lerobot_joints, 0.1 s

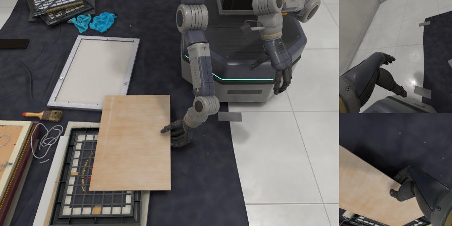R joints 7 22 -25 33 -19 -62 -64, 409 -319 44, 0 -90 -44, 0 44 -90, 19, tips 15 30 124, 21 63 126, 4 64 125, -13 64 122, -28 66 110. L joints -70 10 21 103 -36 -101 76, 364 8 298, -2 -13 -99, -82 -57 9, 96, tips 15 12 123, 21 -106 124, 4 -106 125, -13 -107 122, -28 -104 102. Torso joints 60. Camera 1011 -301 984, -60 0 -80, 0 100 -1
{"right_j1.pos": 6.8, "right_j2.pos": 22.2, "right_j3.pos": -24.6, "right_j4.pos": 32.7, "right_j5.pos": -18.8, "right_j6.pos": -61.9, "right_j7.pos": -64.1, "right_grip.pos": 20, "right_thumb_x.pos": 14.9, "right_thumb_y.pos": 29.5, "right_thumb_z.pos": 124.1, "right_index_x.pos": 21.1, "right_index_y.pos": 63.3, "right_index_z.pos": 125.7, "right_middle_x.pos": 4.1, "right_middle_y.pos": 63.9, "right_middle_z.pos": 125.0, "right_ring_x.pos": -12.6, "right_ring_y.pos": 64.0, "right_ring_z.pos": 121.5, "right_little_x.pos": -28.0, "right_little_y.pos": 66.4, "right_little_z.pos": 109.6, "left_j1.pos": -70.1, "left_j2.pos": 9.6, "left_j3.pos": 21.2, "left_j4.pos": 102.7, "left_j5.pos": -35.7, "left_j6.pos": -100.8, "left_j7.pos": 75.6, "left_grip.pos": 100, "left_thumb_x.pos": 15.0, "left_thumb_y.pos": 12.0, "left_thumb_z.pos": 123.1, "left_index_x.pos": 21.1, "left_index_y.pos": -105.6, "left_index_z.pos": 124.2, "left_middle_x.pos": 4.0, "left_middle_y.pos": -106.2, "left_middle_z.pos": 125.3, "left_ring_x.pos": -12.6, "left_ring_y.pos": -106.9, "left_ring_z.pos": 121.5, "left_little_x.pos": -28.2, "left_little_y.pos": -104.3, "left_little_z.pos": 102.2, "t1.pos": 59.8}

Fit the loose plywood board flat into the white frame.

{"right_j1.pos": 7.9, "right_j2.pos": 22.3, "right_j3.pos": -24.5, "right_j4.pos": 32.6, "right_j5.pos": -19.2, "right_j6.pos": -61.3, "right_j7.pos": -64.9, "right_grip.pos": 11, "right_thumb_x.pos": 14.9, "right_thumb_y.pos": 33.7, "right_thumb_z.pos": 124.1, "right_index_x.pos": 21.1, "right_index_y.pos": 57.3, "right_index_z.pos": 124.7, "right_middle_x.pos": 4.0, "right_middle_y.pos": 60.5, "right_middle_z.pos": 124.9, "right_ring_x.pos": -12.6, "right_ring_y.pos": 59.0, "right_ring_z.pos": 121.5, "right_little_x.pos": -27.0, "right_little_y.pos": 60.4, "right_little_z.pos": 109.6, "left_j1.pos": -70.1, "left_j2.pos": 9.6, "left_j3.pos": 21.1, "left_j4.pos": 102.7, "left_j5.pos": -35.7, "left_j6.pos": -100.8, "left_j7.pos": 75.6, "left_grip.pos": 100, "left_thumb_x.pos": 15.0, "left_thumb_y.pos": 12.0, "left_thumb_z.pos": 123.1, "left_index_x.pos": 21.1, "left_index_y.pos": -105.6, "left_index_z.pos": 124.2, "left_middle_x.pos": 4.0, "left_middle_y.pos": -106.2, "left_middle_z.pos": 125.3, "left_ring_x.pos": -12.6, "left_ring_y.pos": -106.9, "left_ring_z.pos": 121.5, "left_little_x.pos": -28.2, "left_little_y.pos": -104.3, "left_little_z.pos": 102.2, "t1.pos": 59.8}
